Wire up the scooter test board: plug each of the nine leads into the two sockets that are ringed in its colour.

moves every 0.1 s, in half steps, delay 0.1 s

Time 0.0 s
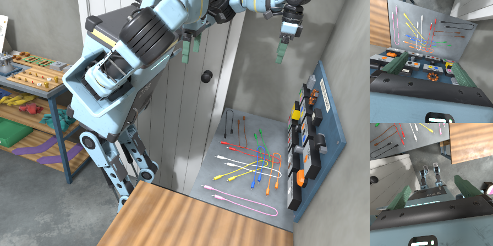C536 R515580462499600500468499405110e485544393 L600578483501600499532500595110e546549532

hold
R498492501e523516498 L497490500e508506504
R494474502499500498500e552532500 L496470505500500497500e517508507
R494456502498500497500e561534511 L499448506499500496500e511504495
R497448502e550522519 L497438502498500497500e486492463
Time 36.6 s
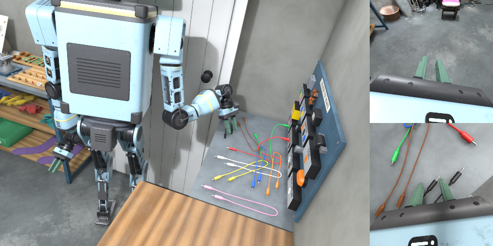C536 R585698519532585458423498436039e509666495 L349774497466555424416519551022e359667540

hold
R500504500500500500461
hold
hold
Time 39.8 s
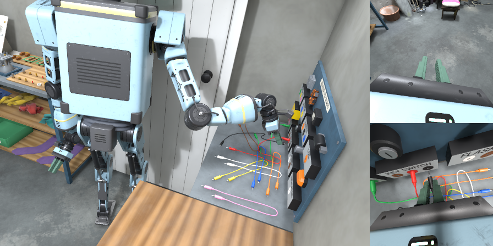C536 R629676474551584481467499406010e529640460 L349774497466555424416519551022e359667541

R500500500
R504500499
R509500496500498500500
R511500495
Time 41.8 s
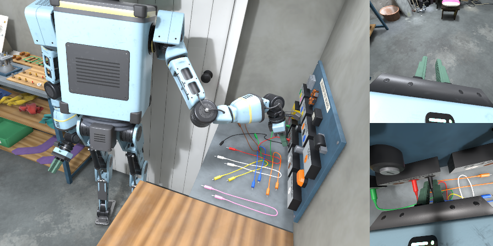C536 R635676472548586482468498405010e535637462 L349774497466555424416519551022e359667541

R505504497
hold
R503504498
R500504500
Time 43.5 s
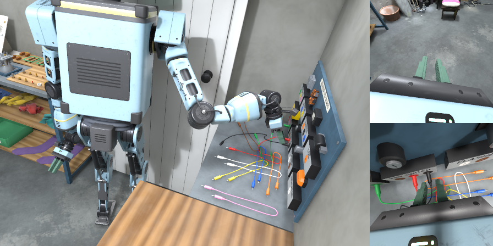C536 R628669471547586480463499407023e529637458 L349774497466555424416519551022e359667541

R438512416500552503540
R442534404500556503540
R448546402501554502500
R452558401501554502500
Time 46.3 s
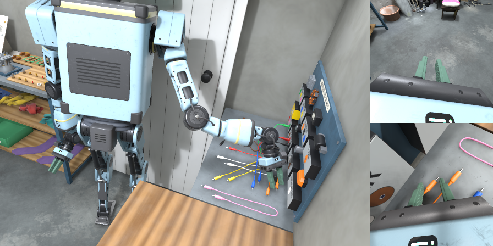C536 R619698429528580446412499452027e528644464 L349774497466555424416519551022e360667540

hold
hold
hold
hold
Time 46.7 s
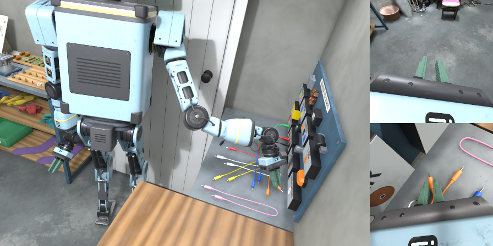C536 R619698429528580447412498452010e528644464 L349774497466555424416519551022e360667540

hold
R498482501
R491462504502498499500
R466450514504494502500
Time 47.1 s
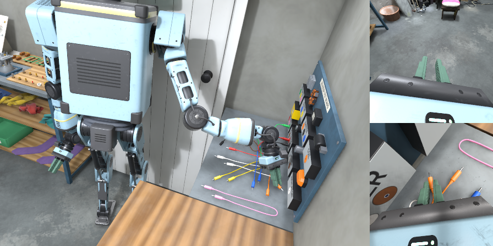C536 R619694429528580447412499452010e527643463 L349774497466555424416519551022e360667540

R438446524505492504500
R423448530508490504500
R417454534509488506500
R419452530510488507500
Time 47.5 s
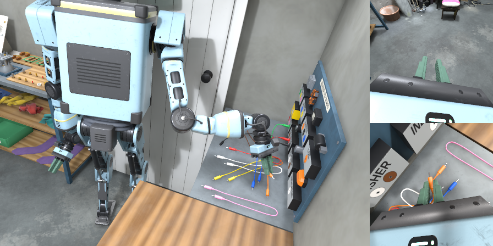C536 R603682436530583454416499445010e511644457 L349774497466555424416519551022e360667540

R425444526511486509500e438478471
R448428512514482512500
R472416495515480511500
R498412477512476511500
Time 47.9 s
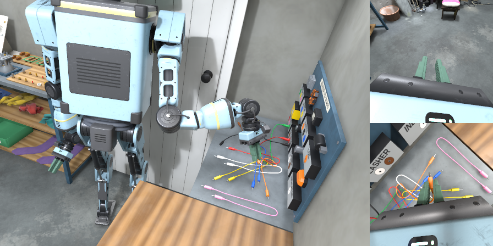C536 R591667438529589466424499435010e502637450 L349774497466555424416519551022e359667540

R513412464510474510500
R514412454506474505500
R509416447500470500500
R507424444493466490500
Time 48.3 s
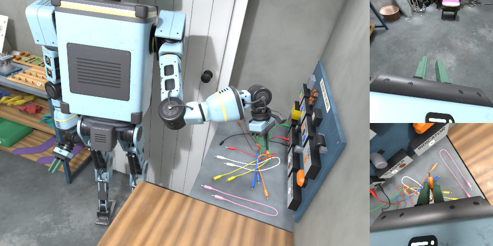C536 R594648429531592476439499421010e505624442 L349774497466555424416519551022e359667540

R510430441488462479500e474486491
R514446434486464473500e479512505
R523462428485468472500e485514506
R535480439489480478500
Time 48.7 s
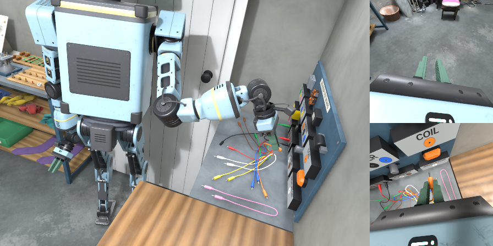C536 R597636414552583479463500407010e501623441 L349774497466555424416519551022e359667541

R546492458494490487500
R544498476
R532502487499498498500
R515502494
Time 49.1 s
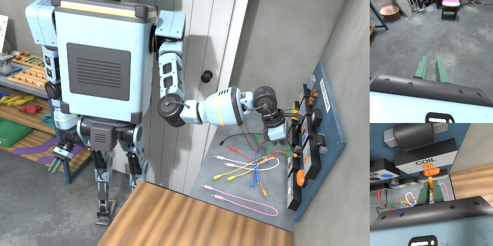C536 R606635408558579480467500405010e507621441 L349774497466555424416519551022e360667540

hold
hold
hold
hold
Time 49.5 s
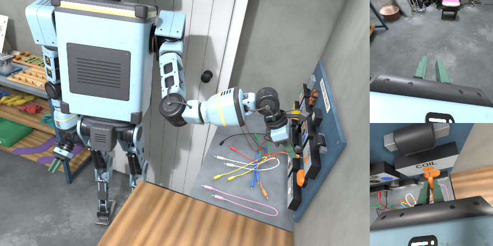C536 R607635408558579480468500405010e507621441 L349774497466555424416519551022e359667540

hold
R500500500
R504500499498500501500
R508500497
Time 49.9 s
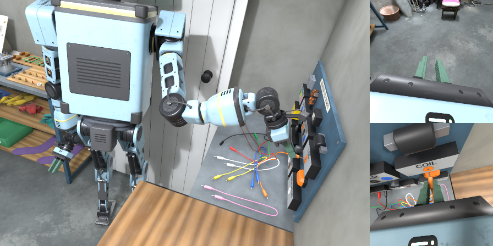C536 R607635408558579480468499405010e507621441 L349774497466555424416519551022e359667540

R510500498498500501500
R512500496
R512500496
R509500496
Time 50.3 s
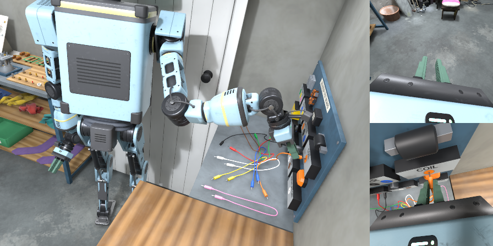C536 R609635407558579479468499405010e510620440 L349774497466555424416519551022e359667540

R509500496
R512500496
R515500494
R515500494
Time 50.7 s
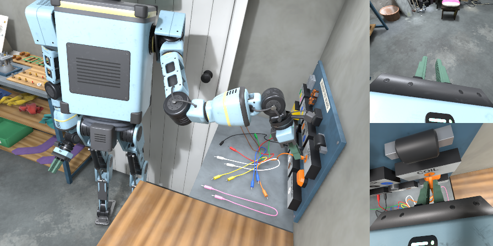C536 R611635406557579479468499405010e512619440 L349774497466555424416519551022e359667540

R515500494
R520500493
R523502491
R526502492
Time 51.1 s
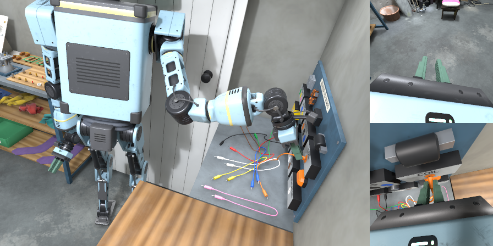C536 R612635406556580480468499405010e513618440 L348774497466555424416519551022e359667540

R527502490499500498500
R503504498500500500500
hold
hold
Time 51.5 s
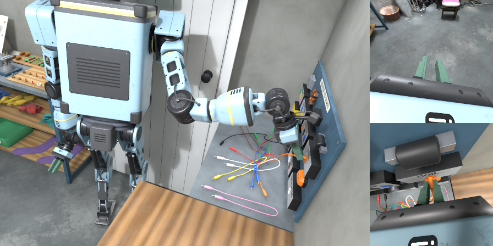C536 R612635406556580480468499405010e513618440 L349774497466555424416519551022e360667540

hold
hold
R502504499
R497504500
hold
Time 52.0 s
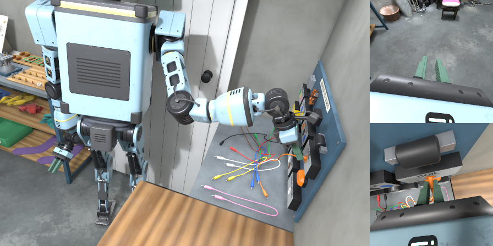C536 R612635406556580480468499405010e513618440 L349774497466555424416519551022e360667540

R496502501
hold
hold
R500500500500500500500
hold
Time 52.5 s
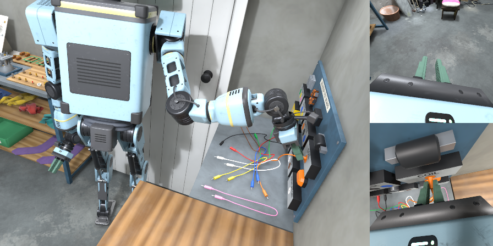C536 R612635406557580480468499405010e513618440 L349774497466555424416519551022e359667540

hold
hold
R498500501500500500512
hold
hold
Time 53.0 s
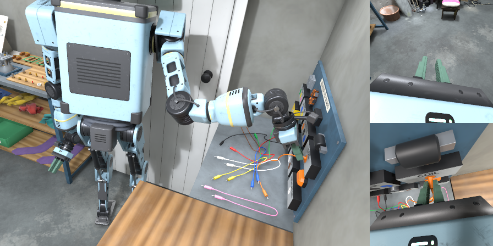C536 R612635406557580480468499405022e512618440 L349774497466555424416519551022e359667540

hold
R496494501
R485484503501500502500
R473472517501498502500
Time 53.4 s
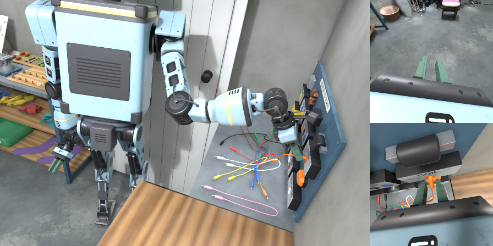C536 R611634406556580480468499405022e511618440 L349774497466555424416519551022e359667540

R467466540501492502500
R468472566500482500500
R476492595500468500500
R484512616501458502500
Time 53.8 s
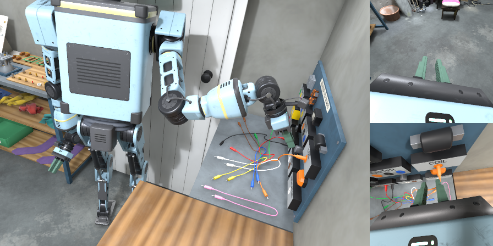C536 R604629420558580487481499402022e504619439 L349774497466555424416519551022e359667540

R490526625501452502500
R492534623501452502500e493536517
R495540621500452503500e501536519
R495546621500452503500
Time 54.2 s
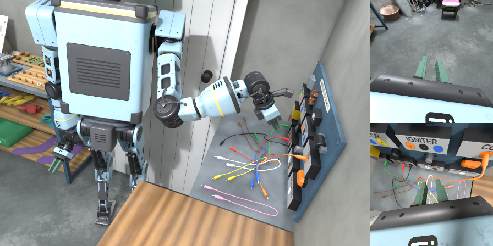C536 R602636447558581508516499401022e502626443 L349774497466555424416519551022e360667540

R495550618501452502500
R495554614501452502500
R496558613500452503500
R497558610500452503500e522528521
